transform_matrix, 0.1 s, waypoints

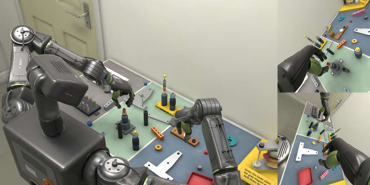R 374 -230 1006, 0 0 -100, 46 89 0, 15, tips 15 25 125, 15 68 126, 6 43 74, -10 40 66, -21 39 60. L 430 100 937, 0 0 -100, -89 46 0, 23, tips 15 -27 124, 23 -66 126, 6 -66 125, -10 -40 66, -21 -39 59. Base. Camera -405 -712 1926, 59 51 -62, 63 -77 -3
right matrix: -0.888 0.461 0.000 0.374 0.461 0.888 -0.003 -0.230 -0.001 -0.003 -1.000 1.006; gripper: 0.015; thumb: 0.015 0.025 0.125; index: 0.015 0.068 0.126; middle: 0.006 0.043 0.074; ring: -0.010 0.040 0.066; little: -0.021 0.039 0.060
left matrix: -0.461 -0.888 -0.001 0.430 -0.888 0.461 -0.002 0.100 0.002 -0.001 -1.000 0.937; gripper: 0.023; thumb: 0.015 -0.027 0.124; index: 0.023 -0.066 0.126; middle: 0.006 -0.066 0.125; ring: -0.010 -0.040 0.066; little: -0.021 -0.039 0.059
base: 0.000 0.000 0.000

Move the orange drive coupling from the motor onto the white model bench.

right matrix: -0.888 0.460 0.000 0.373 0.460 0.888 -0.003 -0.230 -0.002 -0.003 -1.000 1.006; gripper: 0.016; thumb: 0.015 0.026 0.125; middle: 0.006 0.043 0.073; little: -0.021 0.039 0.059
left matrix: -0.461 -0.887 0.040 0.428 -0.888 0.460 -0.018 0.099 -0.003 -0.043 -0.999 0.934; gripper: 0.024; index: 0.023 -0.067 0.125; little: -0.022 -0.039 0.058
